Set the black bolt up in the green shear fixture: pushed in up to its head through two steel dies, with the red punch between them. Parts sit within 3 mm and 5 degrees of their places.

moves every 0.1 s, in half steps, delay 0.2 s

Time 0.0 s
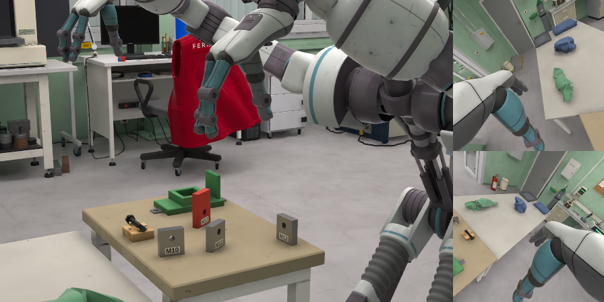C514 R417541675500600500433500426119t521486652i530630654m506630655e484530788 L501550518500600500567500574119t522514652i530370654m506370654e619551527

hold
Ri499500500m500498500
Ri497500500m500476498
Ri494500500m501446482
Ri493500499m502434454
Rm502453449
Rm502481464
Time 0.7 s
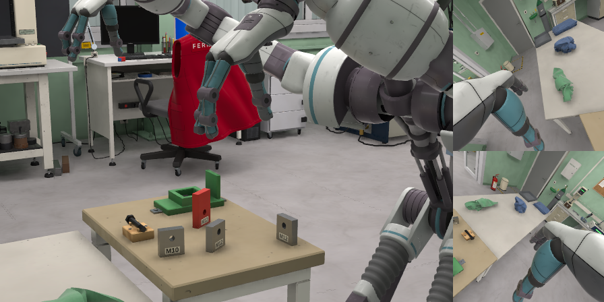C514 R417541675500600500433500426094t521486652i524628654m507574633e484530788 L501550518500600500567500574119t522514652i530370654m506370654e619551527

Rm501495486
Rm500498492
Ri499499500m500500494
R508508489t500503501i499496500
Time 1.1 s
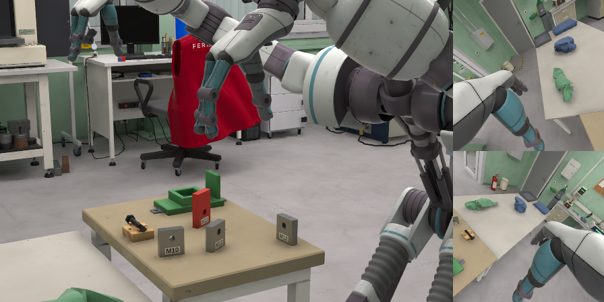C514 R417541675500600500433500426083t521486652i522626654m508554598e484530788 L501550518500600500567500574119t522514652i530370654m506370654e619551527

R524520471500498500500t500507501i500494500
R539532452500496500500t500510501i500494499
R548540439500496500500t500511501i500493499
R554546431500496500500t500510500i500492499
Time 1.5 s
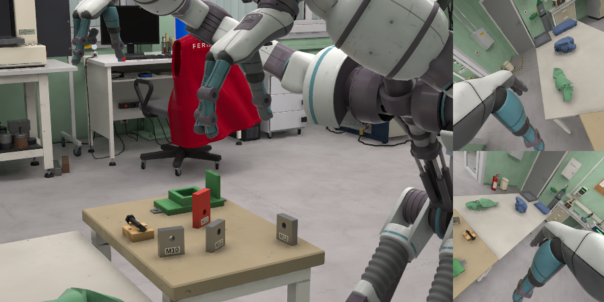C514 R421544671500600500434500425074t522492653i521618656m508555593e484529787 L501550518500600500567500574119t522514652i530370654m506370654e619551527

R558550426500496500500t500510500i500496500
R559550424498496499500t500499500i500499500
R562552424497494500500t500508500i501490500m500500499
R562552424497494500500t500501500i500498500m500500501
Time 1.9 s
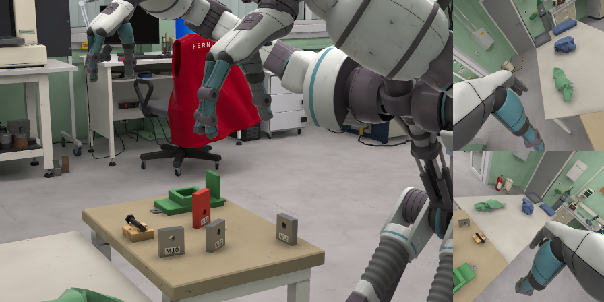C514 R432554656500600501436501423057t522504653i521610655m508555593e483522782 L501550518500600500567500574119t522514652i530370654m506370654e619551527

R562552424t500503500m500500501
R560552423498496499500t500501500
R562552421498494499500
R560552423498494499500
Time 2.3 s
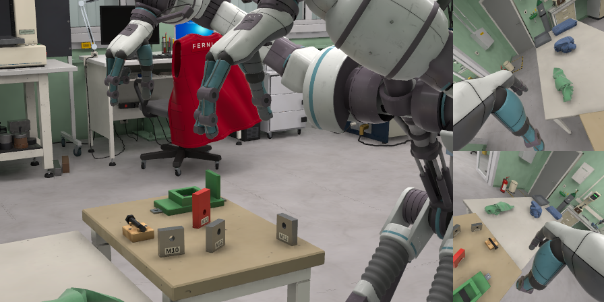C514 R447566638500600501439501421054t522507654i521608655m508555593e482512772 L501550518500600500567500574119t522514652i530370654m506370654e619551527

R562552424497494500500
R562550424
R560550423496496499500
R560552423497494498500
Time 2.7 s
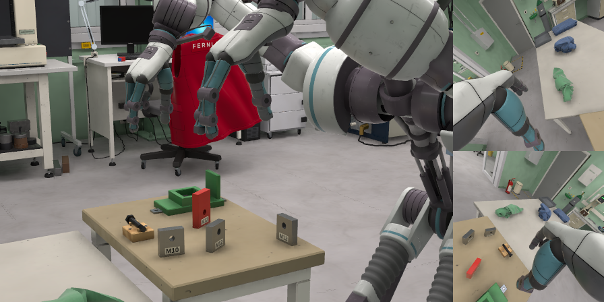C514 R458576624500600501442501419053t522508654i521608655m508555593e481501756 L501550518500600500567500574119t522514652i530370654m506370654e619551527

R560552423498494499500
R562552421e482486401
R563552422497496500500e460524410
R560552423497494500500e453540412
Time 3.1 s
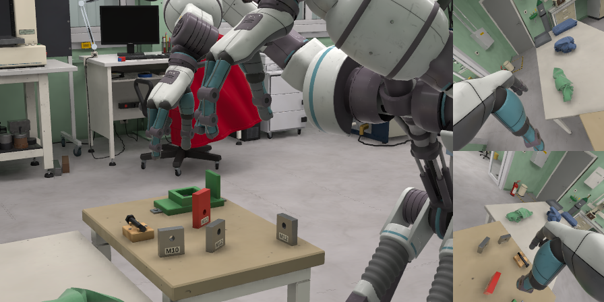C514 R471587607500600501444501417053t522508654i521608655m508555593e479494735 L501550518500600500567500574119t522514652i530370654m506370654e619551527

R556552425497494500500e452552411
R554550428498496499500e452560414
R550552437498496499500e455566424
R538548453e466558439
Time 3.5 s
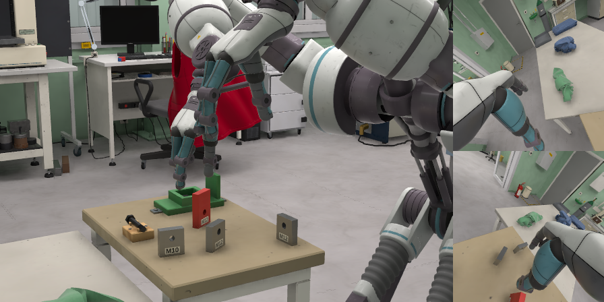C514 R485599589500600501447501415053t522508654i521608655m508555593e469503716 L501550518500600500567500574119t522514652i530370654m506370654e619551527

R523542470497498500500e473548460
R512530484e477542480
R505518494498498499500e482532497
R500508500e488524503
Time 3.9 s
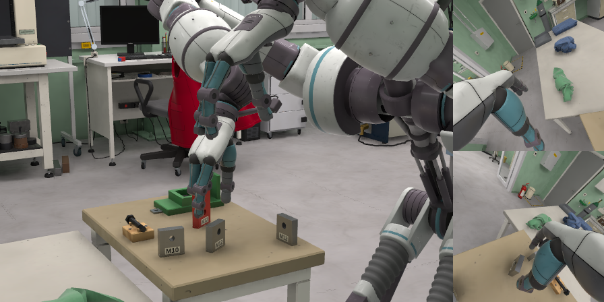C514 R491608582499600501449500414053t522508654i521608655m508555593e463514706 L501550518500600500567500574119t522514652i530370654m506370654e619551527

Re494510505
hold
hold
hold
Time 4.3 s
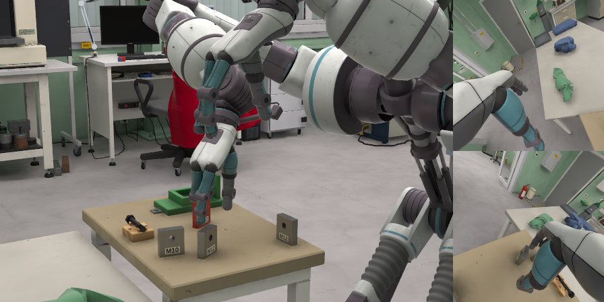C514 R491609582500600500449500414053t522508654i521608655m508555593e462517706 L501550518500600500567500574119t522514652i530370654m506370654e619551527

R494514491
R489528482500498500500
R489540482
R493544490500498500500
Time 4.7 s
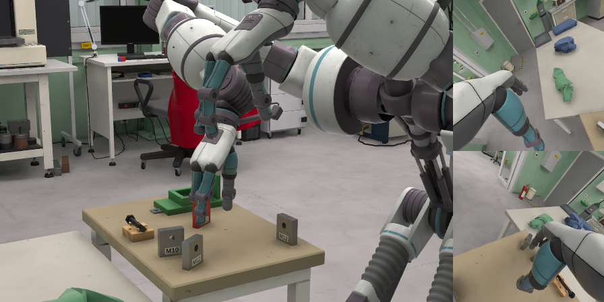C514 R490611581500600500450500414053t522508654i521608655m508555593e461518704 L501550518500600500567500574119t522514652i530370654m506370654e619551527

R498542496
R500536500
R500524500
R500512500
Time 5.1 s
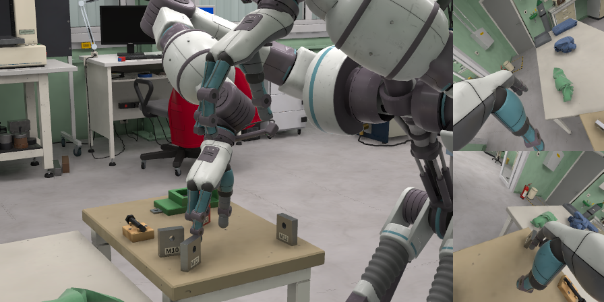C514 R489620579500600501451501413053t522508654i521608655m508555593e460522700 L501550518500600500567500574119t522514652i530370654m506370654e619551527

hold
R500502500
Ri500501500
hold
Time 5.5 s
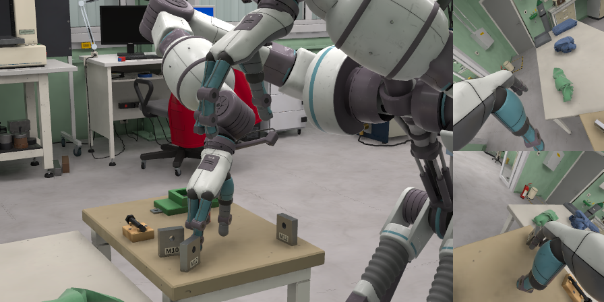C514 R489622579500600500451500413053t522508654i521608655m508555593e460522700 L501550518500600500567500574119t522514652i530370654m506370654e619551527

R500498500500498500500
R500482500500490500500
R502464501500482500500
R504450501498472499500
R509444502500466500500e502486537
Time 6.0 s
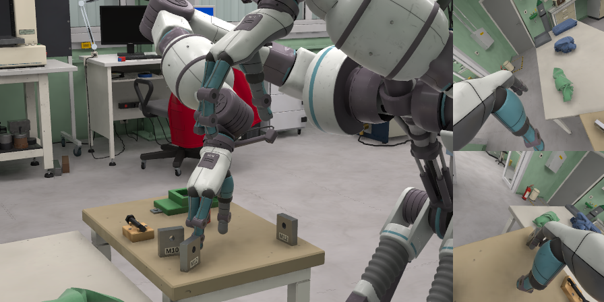C514 R489619579500600500457500410053t522508654i521608655m508555593e460521702 L501550518500600500567500574119t522514652i530370654m506370654e619551527

R518446503500464500500
R526452505500462500500
R536462509501460498500
R544470511501460498500
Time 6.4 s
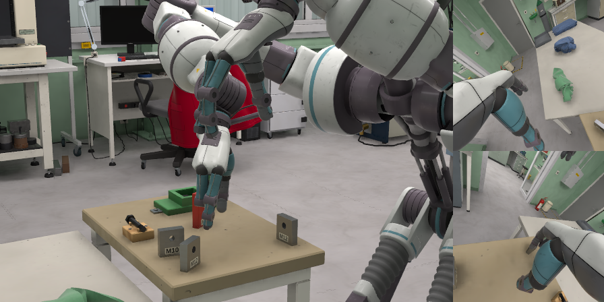C514 R493608579499600500482500402053t522508654i521608655m508555593e461518709 L501550518500600500567500574119t522514652i530370654m506370654e619551527

R555480514500460497500
R564488515500460497500
R568496516501462498500
R572500514501462498500e491520488
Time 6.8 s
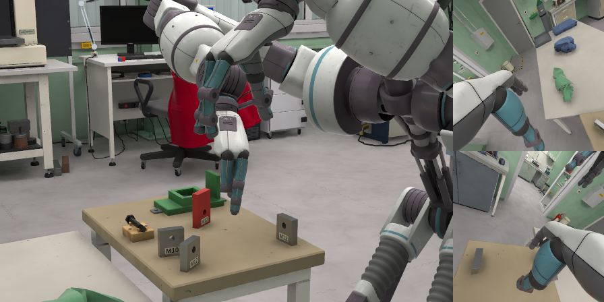C514 R504603582499600499511499401053t522508654i521608655m508555593e461518711 L501550518500600500567500574119t522514652i530370654m506370654e619551527

R574504515501460498500
R568508516501460498500
R558516513501464498500
R544526511501468498500
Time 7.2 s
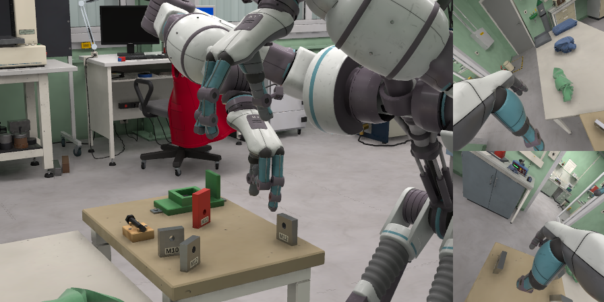C514 R520603585499600499542500409053t522508654i521608655m508555593e459521708 L501550518500600500567500574119t522514652i530370654m506370654e619551527

R530532507501478498500
R516532505501488498500
R509524502501494498500
R504514501
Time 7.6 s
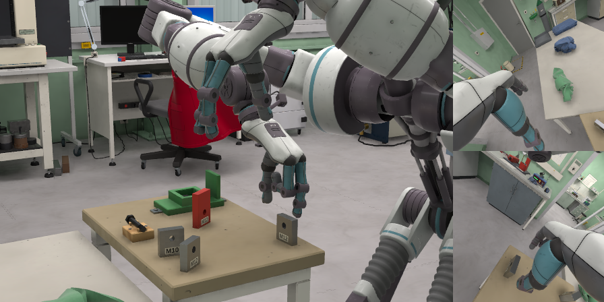C514 R526609587499600500554500416053t522508654i521608655m508555593e458526704 L501550518500600500567500574119t522514652i530370654m506370654e619551527

hold
hold
hold
R504512511
R508526519
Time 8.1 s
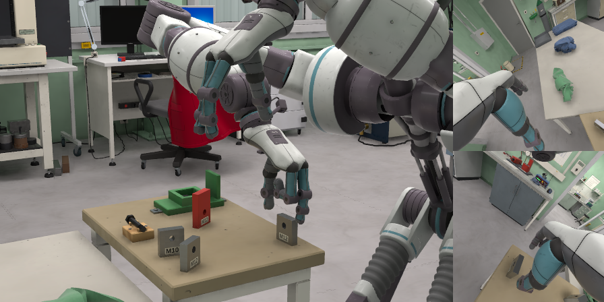C514 R526610587500600500555500416053t522508654i521608655m508555593e457527703 L501550518500600500567500574119t522514652i530370654m506370654e619551527

R510536517500498500500
R506540509
R502540504e493522492
R500536500e493520492
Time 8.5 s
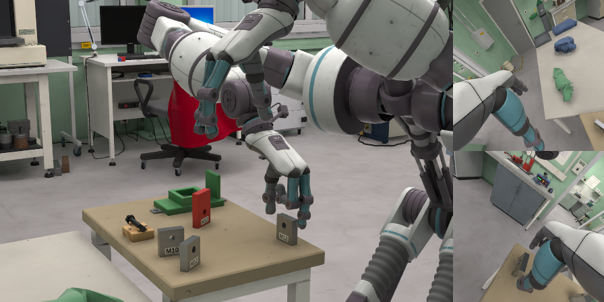C514 R528616590500600500556500417053t522508654i521608655m508555593e457528703 L501550518500600500567500574119t522514652i530370654m506370654e619551527

R500524500
R500512500
hold
hold
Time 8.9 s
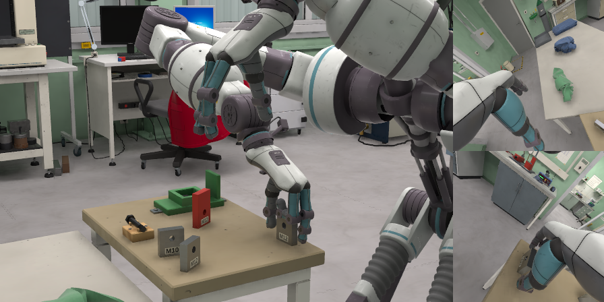C514 R528622590500600500556500417053t522508654i521608655m508555593e456531702 L501550518500600500567500574119t522514652i530370654m506370654e619551527

hold
Ri500499500
Rt500504500i500495499
Rt500506496i500492493
Rt501509490i502490488
Rt502510484i503491484
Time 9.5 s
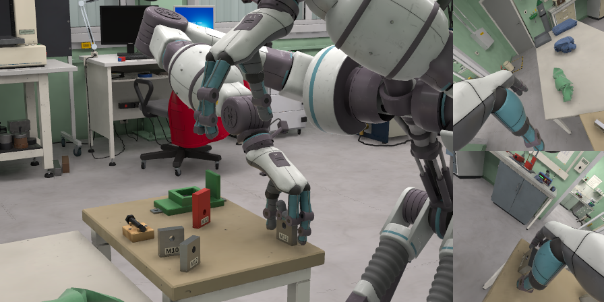C514 R528623590500600500556500417046t522512653i521602652m508555593e456531702 L501550518500600500567500574119t522514652i530370654m506370654e619551527

Rt502507486i503491488
Rt501507489i502491493
Rt500505496i500497498
Rt500505497i500498499m500500499
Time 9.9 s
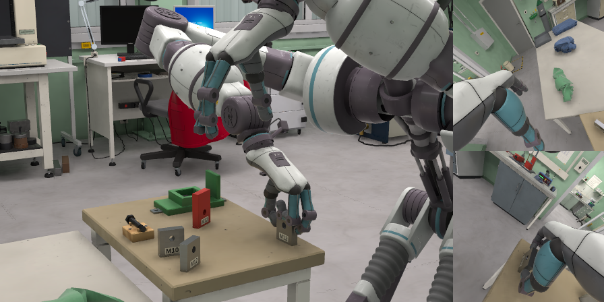C514 R528623590500600500556500417030t524522636i525590636m508555593e456531702 L501550518500600500567500574119t522514652i530370654m506370654e619551527

Rt501512496i502491496m500500496
Rt502519494i503483493
Rt502520494i503480492m500500496
R500494500t502521493i503479492m500500496
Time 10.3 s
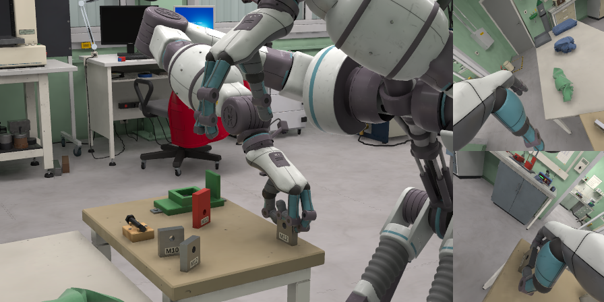C514 R528623590500600500556500417026t524526634i525590635m508555590e456531702 L501550518500600500567500574119t522514652i530370654m506370654e619551527

R499474502m500500496
R498450503m500500496
R494430508500502500500m500500496
R486420515
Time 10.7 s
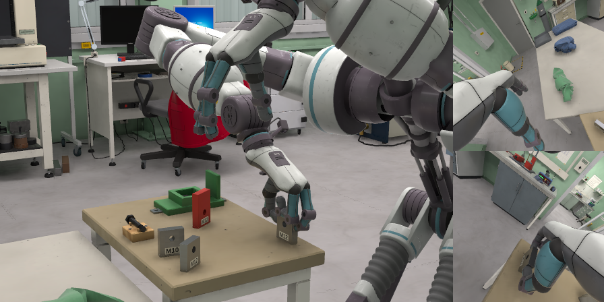C514 R528620590500600500556500417026t524525634i525589635m508555586e456530704 L501550518500600500567500574119t522514652i530370654m506370654e619551527

R470424530500502500500m500500496
R456438545500502500500
R442456557501502498500t501521493m500501497e495524594
R434474565501502498500e494540601
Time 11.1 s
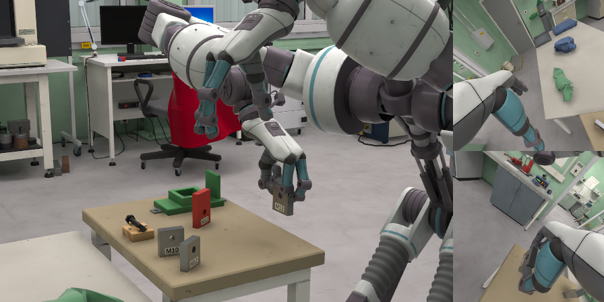C514 R523604595499600500554500416026t524526634i525589635m508555581e457527717 L501550518500600501567500574119t522514652i530370654m506370654e620551527

R427490570e498546603
R426496572502502501500e503546602
R426498575
R426498575503504500500
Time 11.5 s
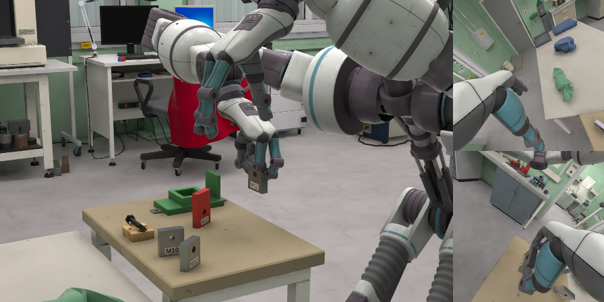C514 R507599610500600499553499415027t524526634i525589635m508556579e457536739 L501550518500600500567500574119t522514652i530370654m506370654e619551527

R426498572
R426500572502502501500
R426502572502502501500
R426502572
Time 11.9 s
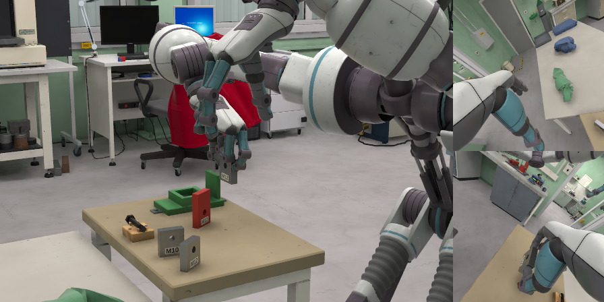C514 R494599624501600499551499414027t524526634i525589635m508556579e461546759 L501550518500600500567500574119t522514652i530370654m506370654e619551527

R428508569503502500500
R435516564
R447528550502502501500
R462538537
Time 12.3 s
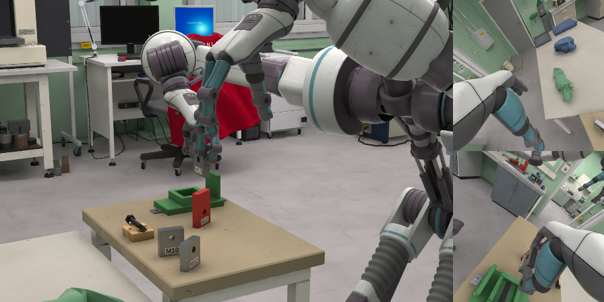C514 R477601641501600499550499413027t524526634i525589635m508556579e467556773 L501550518500600500567500574119t522514652i530370654m506370654e619551527

R476540522
R487536510
R495524504
R499512502
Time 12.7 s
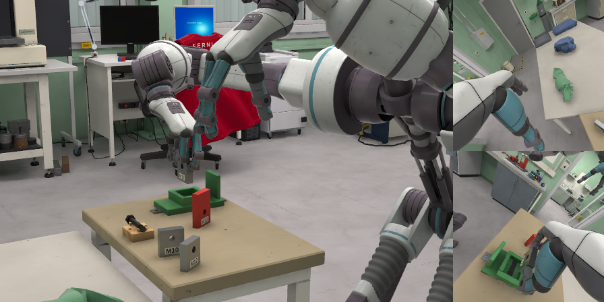C514 R471609646500600499550499413027t524526634i525589635m508556579e469561778 L501550518500600500567500574119t522514652i530370654m506370654e619551527

hold
hold
hold
hold
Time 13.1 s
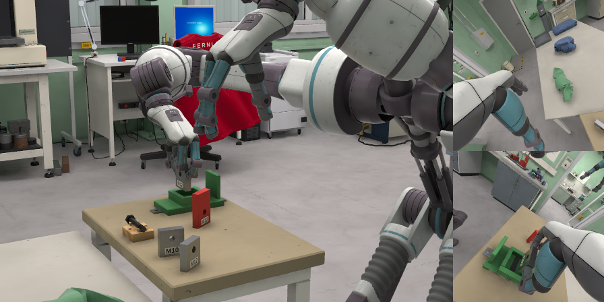C514 R471611647500600500550500413027t524526634i525589635m508556579e469562778 L501550518500600500567500574119t522514652i530370654m506370654e619551527

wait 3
R500500500
R498504499501500498500
R497506500
R497504500
R500504500
R500504500501500498500
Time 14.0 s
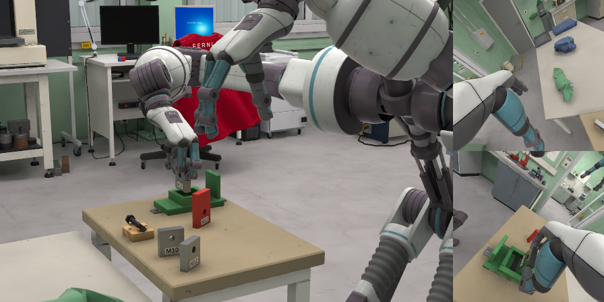C514 R471612647501600500549500413027t524526634i525589635m508556579e469561778 L501550518500600500567500574119t522514652i530370654m506370654e619551527

R500506500
R500508500
R500512500
R500514500
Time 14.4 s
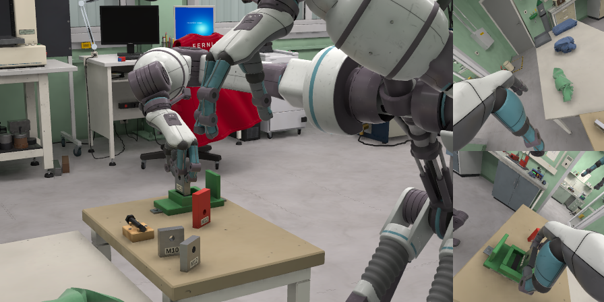C514 R471614647502600501550500413027t524526634i525589635m508556579e469561778 L501550518500600500567500574119t522514652i530370654m506370654e619551527

R500516500
R500516500
R502512501
R502506501
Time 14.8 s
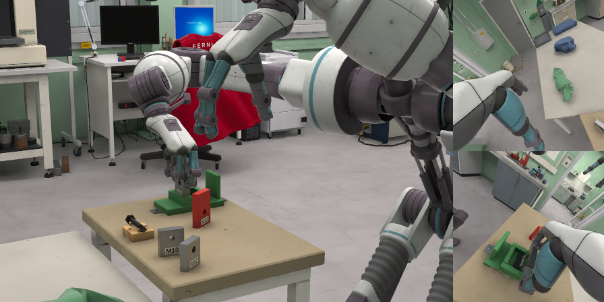C514 R471618647502600501549500413027t524526634i525589635m508556579e469562778 L501550518500600500567500574119t522514652i530370654m506370654e619551527

R500502500t502521494i504479491
hold
hold
Rt501516496i502484494
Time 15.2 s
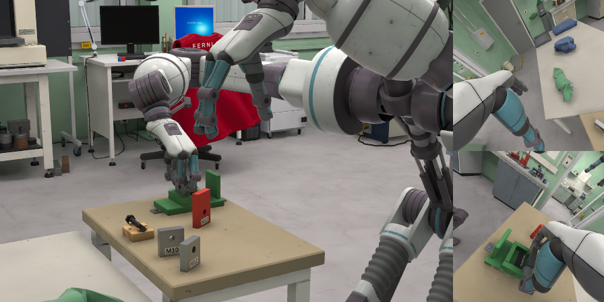C514 R471619647502600501549500413027t524526634i525589635m508556579e469562778 L501550518500600500567500574119t522514652i530370654m506370654e619551527

Rt500505499i500494499
Rt500499500i500500501
Ri500501500
Rt500499500
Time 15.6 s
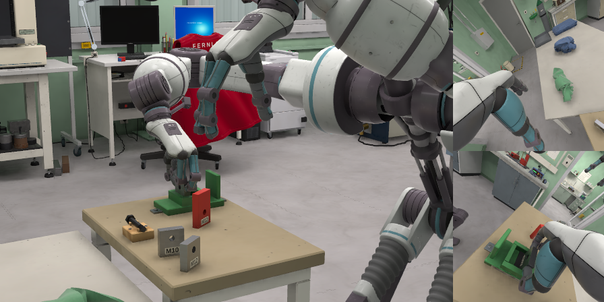C514 R471619647502600501549500413028t524525635i525590635m508556579e469562778 L501550518500600500567500574119t522514652i530370654m506370654e619551527

R500496500i500501499
R501476498500502500500t499497502i499502502
R502454494500506500500t499493508i498506509m500499504
R504438481500512500500t498488514i497509514m500500507
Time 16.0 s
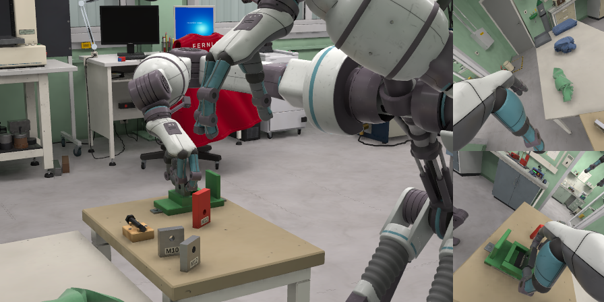C514 R471616646502600500548499413033t524522636i524593637m508556579e469562778 L501550518500600500567500574119t522514652i530370654m506370654e619551527

R505432466500518500500t498492514i498506515m500500507e489480482
R506440445500526500500t500493510i499508510m500500507e482470464
R510454427500530500500t501497504i500506504m500499506e476462449
R512470411499530502500i500505501m500499505
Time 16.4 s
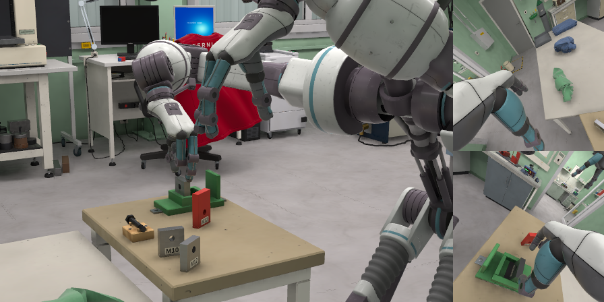C514 R472603638502600500534500406050t522510652i521605654m508555588e467557774 L501550518500600500567500574119t522514652i530370654m506370654e619551527

R514486401499530502500t500498500
R515496396499530502500m500500502
R514498395499530502500t498499500
R514500395497530500500t499500500
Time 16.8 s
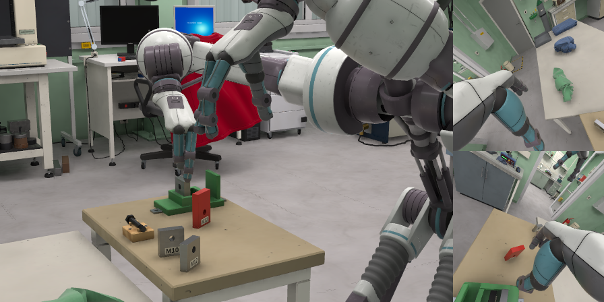C514 R474600620501600501516501401053t523508653i521608654m508554592e461545757 L501550518500600500567500574119t522514652i530370654m506370654e619551527

R514500395496530502500e486448399
R514502395498530503500e489450394
R514502395498530503500
R514502395498530503500
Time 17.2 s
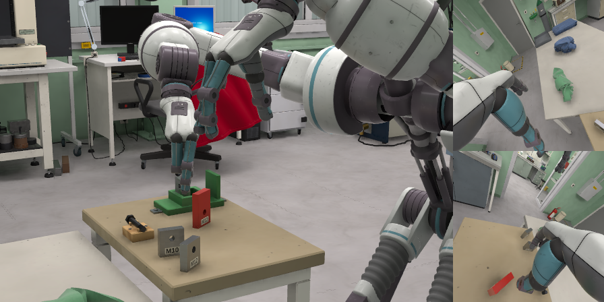C514 R477600597501600501494501400053t522508653i521609654m508554593e457533735 L501550518500600500567500574119t522514652i530370654m506370654e619551527

R514504395499530502500
R513508400499530502500e511466386
R511514406499528502500e513478392
R508526423498526503500
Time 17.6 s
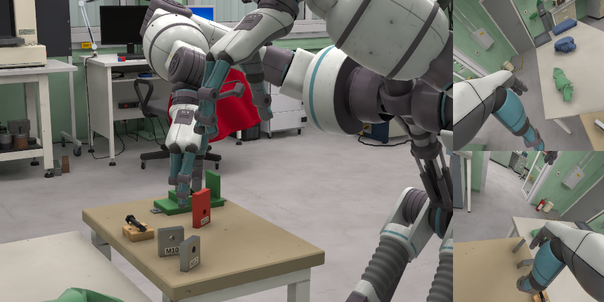C514 R480600575501600501472501404053t522508653i521609654m508554593e458524710 L501550518500600500567500574119t522514652i530370654m506370654e619551527

R506538442498522503500
R504542465499514502500
R502538481499508502500e492528474
R499526494e486540489
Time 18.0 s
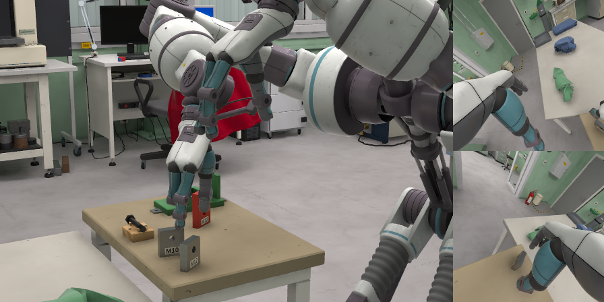C514 R481608562501600501457501410053t522508653i521609654m508554593e461522694 L501550518500600500567500574119t522514652i530370654m506370654e619551527

R497514500e487532500
hold
R500504500
hold
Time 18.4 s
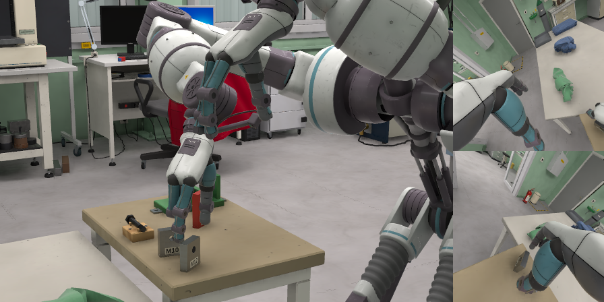C514 R481610562500600500456500410053t522508653i521609654m508554593e458528693 L501550518500600500567500574119t522514652i530370654m506370654e619551527

hold
R494512491
R490524480
R490536480500502500500
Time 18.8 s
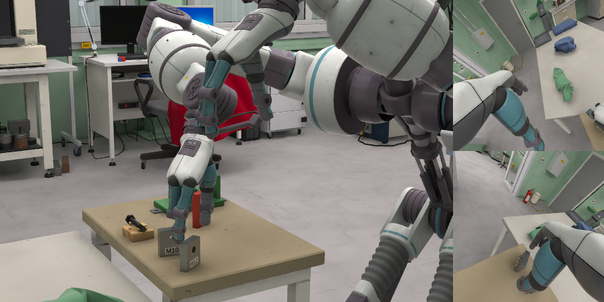C514 R481611561500600500456500410053t522508653i521609654m508554593e458529692 L501550518500600500567500574119t522514652i530370654m506370654e619551527

R494542488
R497540498
R499532502
R500522500
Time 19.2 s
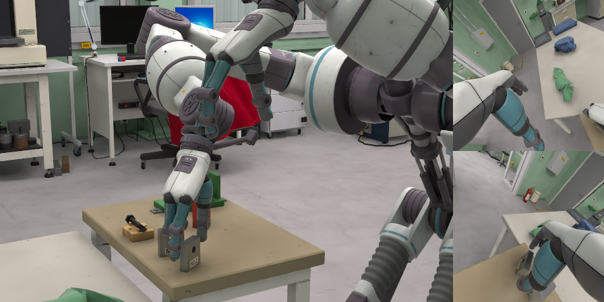C514 R479620558500600500456500410053t522508653i521609654m508554593e458532688 L501550518500600500567500574119t522514652i530370654m506370654e619551527

R500514500
hold
hold
hold
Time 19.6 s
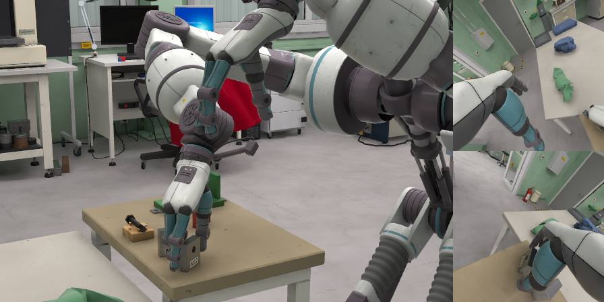C514 R479623558500600500456500410053t522508653i521608654m508554593e458533687 L501550518500600500567500574119t522514652i530370654m506370654e619551527

Rt500503500i500498500
Rt500505498i500494498
Rt501509492i501491492
Rt502511484i502490487
Rt502510483i503491484
Rt501507489i502492489
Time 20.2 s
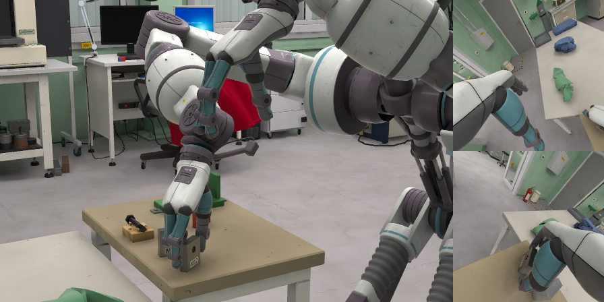C514 R479623558500600500456500410037t523519645i523597646m508554593e458533688 L501550518500600500567500574119t522514652i530370654m506370654e619551527

Rt500505495i501491494
Rt500507497i499499502m500500499
Rt501514496i501492501m500500496
Rt501520494i502483497
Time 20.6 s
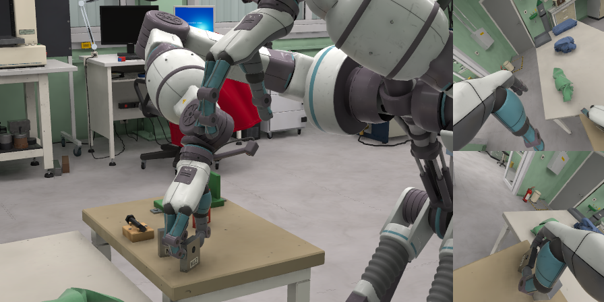C514 R479623558500600500456500410027t524525634i524591637m508554593e458533688 L501550518500600500567500574119t522514652i530370654m506370654e619551527

R500498500t502520494i503479494m500500496e498506503
R500476500500496500500i503479493m500500496
R500448503500490500500m500500496
R501420508500484500500t502520493m500500496
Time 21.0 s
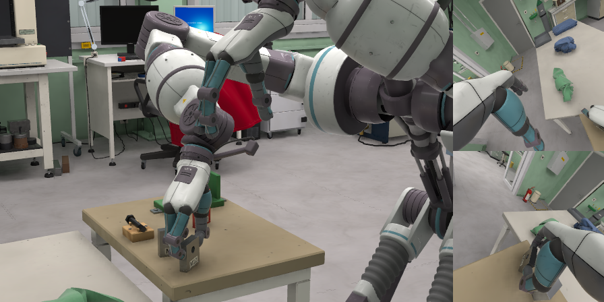C514 R479620558500600500458500409025t524527634i524591638m508555586e457534688 L501550518500600501567500574119t522514652i530370654m506370654e619551527

R500412520500478500500m500500496e500474543
R500416537500474500500e496484559
R498428559501472498500m500500496
R497450580501470498500
